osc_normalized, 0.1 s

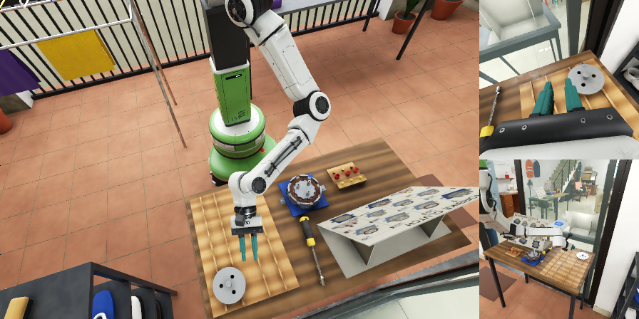R 904 -200 104, 81 -19 -56, -22 -98 1, 24. Base. Camera 1072 -222 884, -55 10 -83, 28 96 -7

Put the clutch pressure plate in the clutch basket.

[0.052, -0.097, -0.014, 0.003, -0.001, -0.107, 0.48, 0.000, 0.000, 0.000]
